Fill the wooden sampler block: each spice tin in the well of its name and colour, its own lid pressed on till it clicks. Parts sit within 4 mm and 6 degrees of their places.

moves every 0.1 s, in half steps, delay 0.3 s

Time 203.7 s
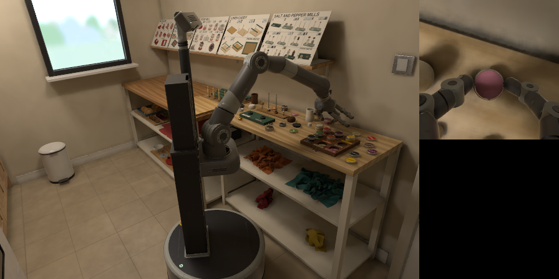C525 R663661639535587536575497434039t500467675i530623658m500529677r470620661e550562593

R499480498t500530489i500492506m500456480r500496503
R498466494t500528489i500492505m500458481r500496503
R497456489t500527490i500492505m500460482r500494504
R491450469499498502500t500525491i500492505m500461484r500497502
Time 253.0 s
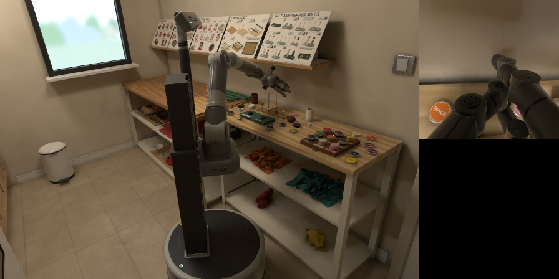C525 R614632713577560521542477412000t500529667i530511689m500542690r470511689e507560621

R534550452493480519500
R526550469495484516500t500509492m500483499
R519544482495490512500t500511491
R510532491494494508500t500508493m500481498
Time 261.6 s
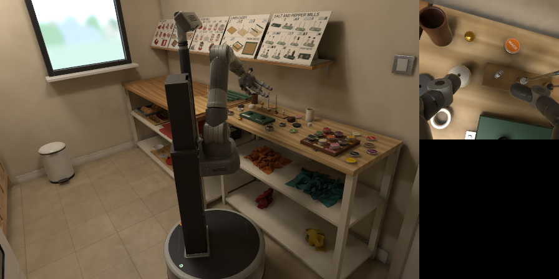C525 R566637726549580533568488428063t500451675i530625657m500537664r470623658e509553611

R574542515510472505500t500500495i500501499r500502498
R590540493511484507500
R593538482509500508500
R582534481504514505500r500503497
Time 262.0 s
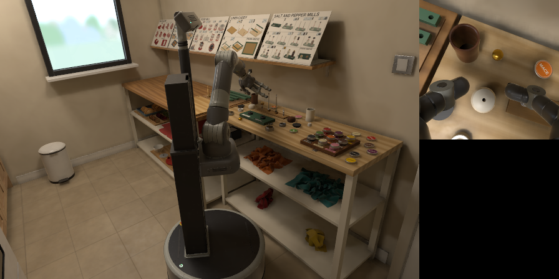C525 R571645743539581544580493441048t500461668i530623658m500532662r470623659e520563621

R564524483497524503500e518524518
R543516485494528502500
R531512486494528502500
R520508492492524500500
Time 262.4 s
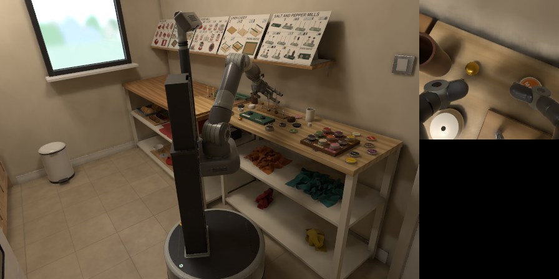C525 R588653741536581547580499440052t500461662i530625657m500537664r470623659e528566621

R519508492492522500500
R516508491492520502500
R514508490492520502500
R512508490492520502500
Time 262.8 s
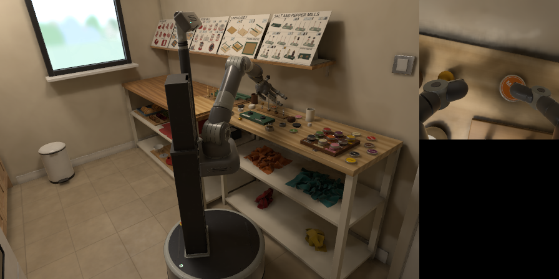C525 R596656738544584533565496424053t500461661i530625657m500537664r470622659e528572628

R514508490493518504500
R515510487494518506500
R515510487495518506500
R511512488495514506500
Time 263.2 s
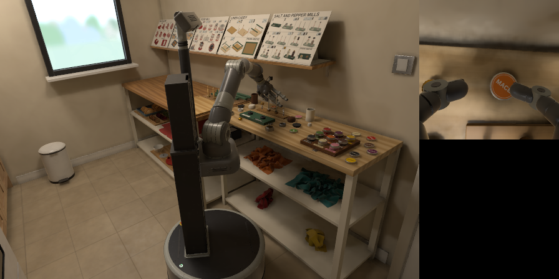C525 R599658735546586521552493415053t500461661i530625657m500537664r470622659e528578633

R511510488497510505500
R511510488499508504500
R507508489499506502500
R505504494499504502500
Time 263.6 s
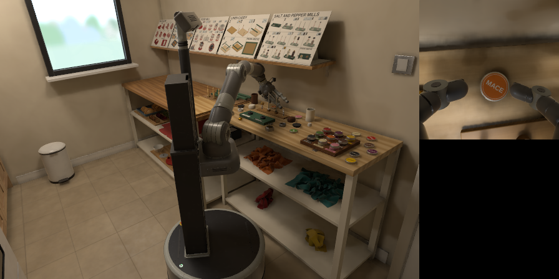C525 R602660732544589513542492410053t500461661i530625657m500537664r470622659e530583636

hold
hold
hold
hold
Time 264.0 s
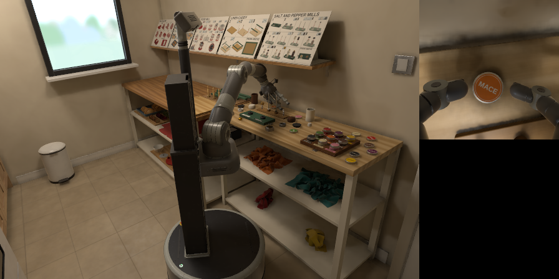C525 R604662731542590510538493408053t500461661i530625657m500537664r470622659e531584636

R502506499
R501514498
R499518498
R500516500
R500514500
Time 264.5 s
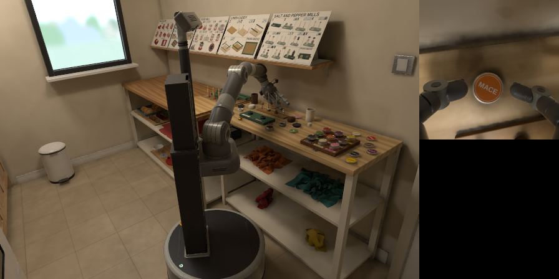C525 R604662731542590510538493408053t500461661i530625657m500537664r470622659e531584636

R500512500
hold
hold
Rt500503498m500496497r500502498
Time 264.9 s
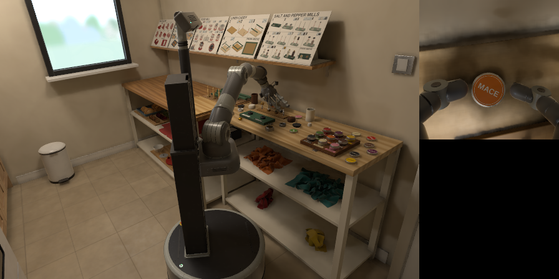C525 R604666731542590511538493408052t500461661i530625657m500537664r470622659e531585636

Rt500511497m500488497
Rt500511497m500488497
Rr500503497
Rt500497501i500499501m500494497r500503497
Ri500497503r500502498
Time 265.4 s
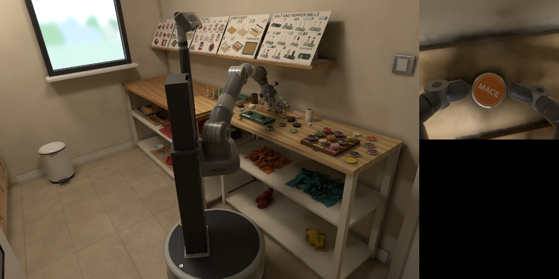C525 R604667731542590511538493408040t500467659i530625657m500530661r470621660e531585637

Rt500499500i500495504m500490496r500501499
Rt500505497i500495504m500490497r500500499
Rt500507497m500491498
Ri500496503m500490497r500501499
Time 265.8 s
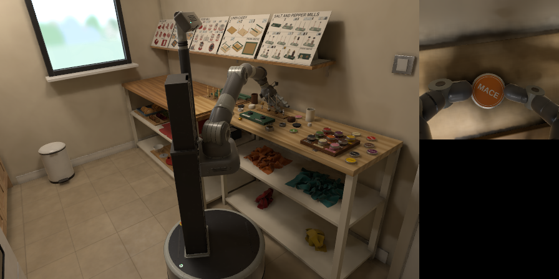C525 R604667730542590510538493408038t500466659i530624658m500528660r470621661e531585637

Rt500507497m500489496
Ri500508493r500505496
Rr500509492
Rr500511490
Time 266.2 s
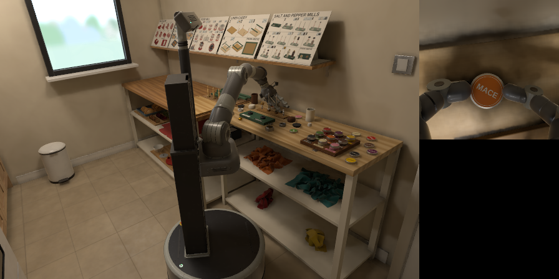C525 R604667730542590510538492408038t500466658i530617663m500527661r470617664e531585637

Rr500504496
Rr500499500
hold
hold
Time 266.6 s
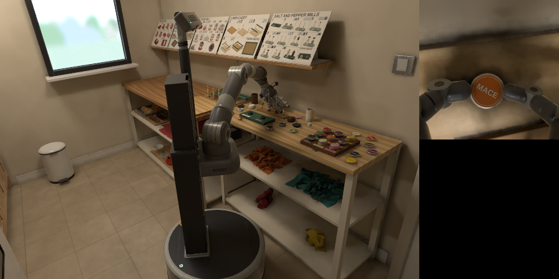C525 R604667730542590510538492408038t500466658i530626656m500527661r470625657e531585637

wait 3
R500498500
R500496500
R501494502501498498500
R499494504
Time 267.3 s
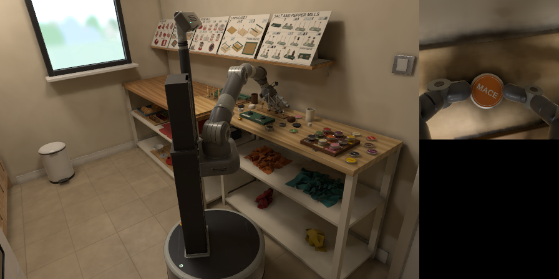C525 R604667730542590510538492408038t500466658i530626655m500527661r470617663e531585637

R497496505501496498500
R498496507501492498500
R496496507503492497500
R494496508503492495500
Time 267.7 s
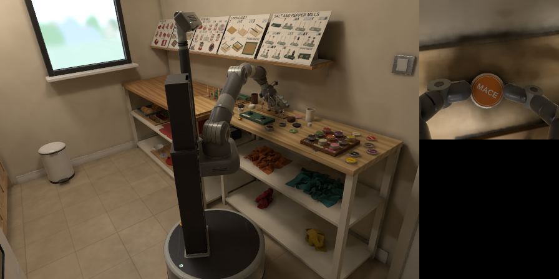C525 R603666731543589511540492409038t500466658i530626655m500527661r470617664e530584636

R493494511503488495500
R491490511505486494500
R488486510505482494500
R483482513506480492500
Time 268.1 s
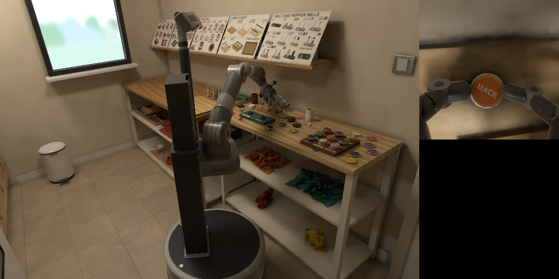C525 R602665734545588516547493412038t500466658i530626655m500527661r470617664e529582635

R480478517508478491500
R472470519508476491500
R457458524508478491500
R440448529508480491500
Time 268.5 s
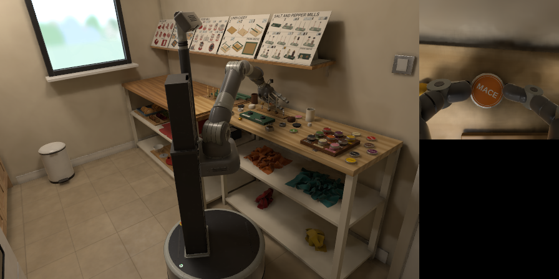C525 R600662736546585525557493418038t500466658i530626655m500527661r470617664e528578632

R428442530506488494500
R422440526505500496500
R417442515501510498500
R420444497499518498500
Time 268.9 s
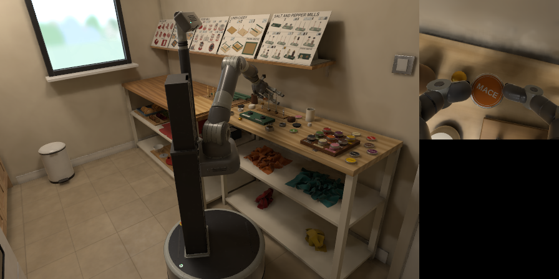C525 R589652742547580538569493428038t500466658i530626655m500527661r470617664e523570628

R447452462499524502500
R478460429497528505500e477466465
R506474408495526506500e492462454
R520488402494524506500
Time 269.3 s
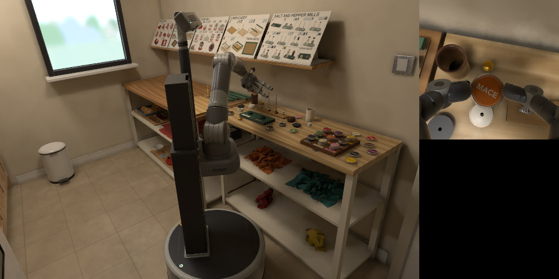C525 R571639744551579535563494422038t500466658i530626655m500527661r470617664e512565627

R532502398494520506500
R534512400495518506500
R537516401495518506500
R539518402495516506500
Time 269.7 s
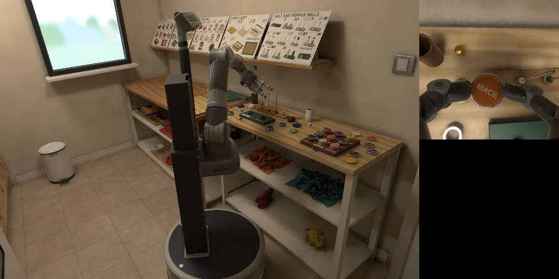C525 R573634724553581523547494412038t500466658i530626655m500527661r470617664e508557617

R539516402497516505500
R539512400497518505500
R542508404497516505500
R545506407495514506500
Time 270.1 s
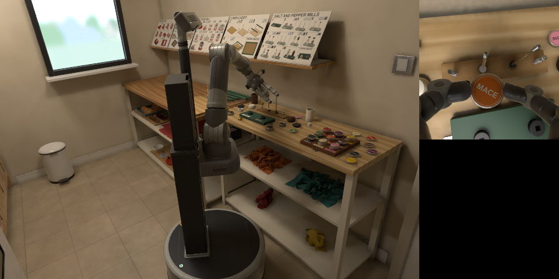C525 R581638701552584515536494407038t500466658i530626655m500527661r470617664e508550606

R549506408497512505500
R552508409497512505500
R551512407497512503500
R549514408499512502500
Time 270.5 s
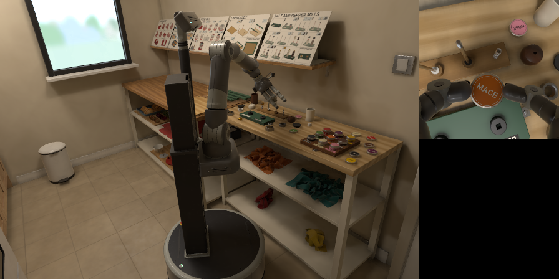C525 R590640680551586508526493404038t500466658i530626655m500527661r470617664e509546596

R547512406499510504500
R545510407499510504500
R547512406499510502500
R547514408499510502500
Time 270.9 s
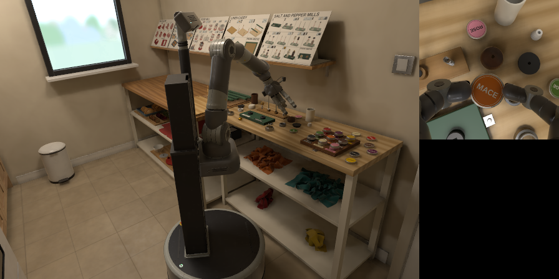C525 R602643659549587503517493402038t500466658i530626655m500527661r470617664e510544588

R547516406499510502500
R545516407498510501500
R544514405498508501500
R542514406500508500500
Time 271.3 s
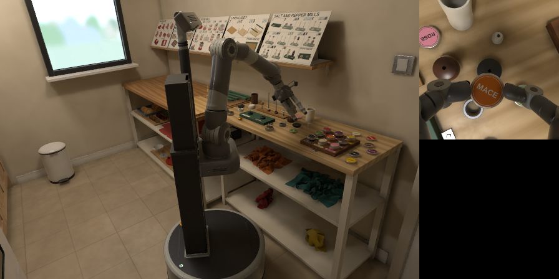C525 R613646636546589498509493401038t500466658i530626655m500527661r470617664e512542581

R544512405500510500500
R545508407499510498500
R547508406499510498500
R547508406500510500500
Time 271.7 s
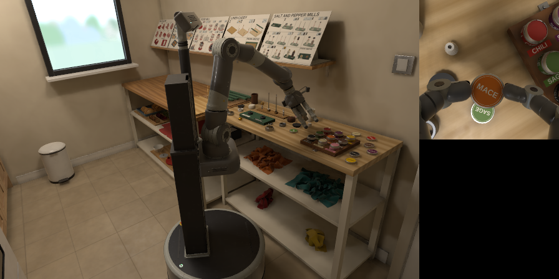C525 R622649617546589496504493400038t500466658i530626655m500527661r470617664e513542578

R549510408499508502500
R550512410499508504500
R547510421501508502500
R538508432501506502500
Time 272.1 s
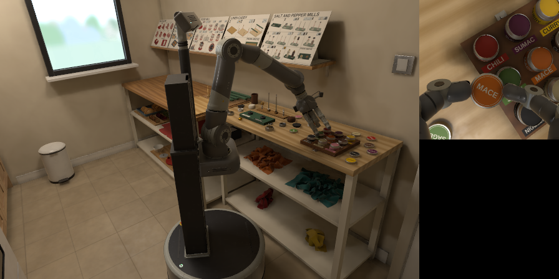C525 R634651594545589492496493400038t500466658i530626655m500527661r470617664e519543576

R526506448
R518504463498502501500
R509500483
R503500495
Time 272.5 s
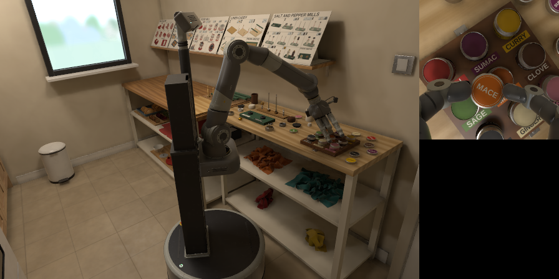C525 R642653579542590490492493401038t500466658i530626655m500527661r470617664e525545576

hold
R500500500
hold
hold
R501500502
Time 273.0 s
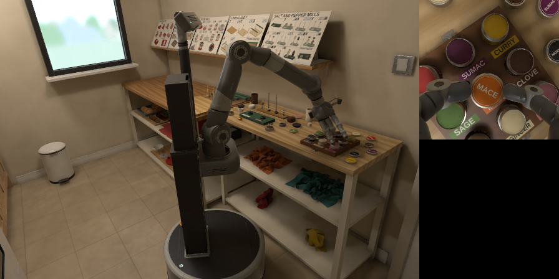C525 R644654576542590489491492401038t500466658i530626655m500527661r470617664e528545575

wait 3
R499504498
R501510496
R501512496
R499510498
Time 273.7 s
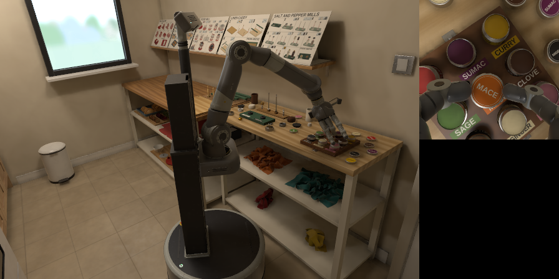C525 R644654576542590489491492401038t500466658i530626655m500527661r470617664e528545576

R500510500
R500512500
R500518500
R502522499
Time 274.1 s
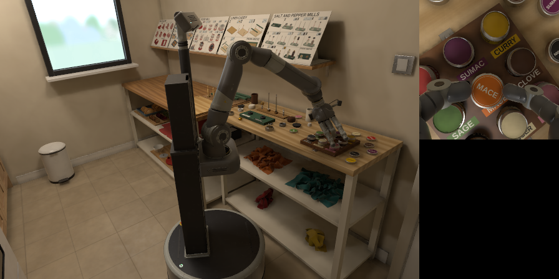C525 R644656575542590489491492401038t500466658i530626655m500527661r470617664e529546576

R504530499
R504536499
Rr500507494
Rr500509492
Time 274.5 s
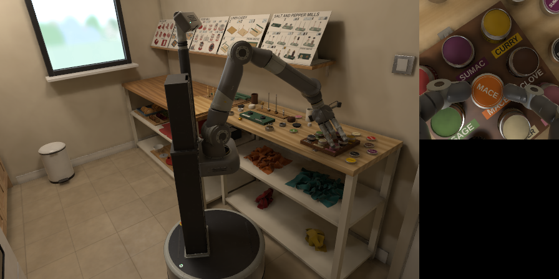C525 R644658575543590489491492401038t500466657i530626655m500528660r470618663e530546577

R500520500r500510490
R498510501r500502498
R496502501r500497502
R496498501r500498502
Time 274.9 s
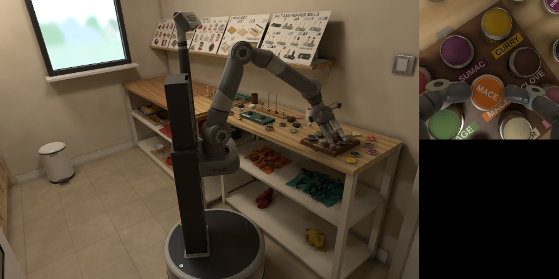C525 R645659575543590489491492401039t500465657i530626655m500528657r470623659e531547577

hold
R498500501
hold
hold
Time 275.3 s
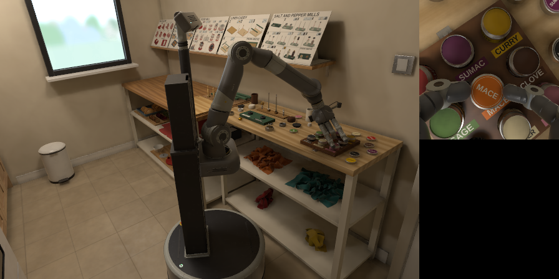C525 R644658575542590489491492401038t500466658i530626655m500527660r470620661e530546577

Rt500505498m500492497
Rt500502499m500497499
Rt500499500m500501500
Rt500498500m500502500
Rt500496500m500504500
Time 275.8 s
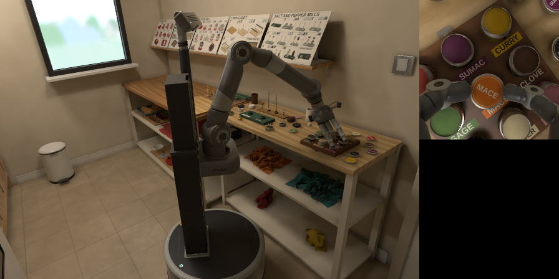C525 R644658575542590489491492401038t500466658i530626655m500527660r470623659e529546576

Rt500495502m500505500
R502500499t500494507i500499501m500509504r500501499
Rt500499502m500507504
Rt500501501r500502498
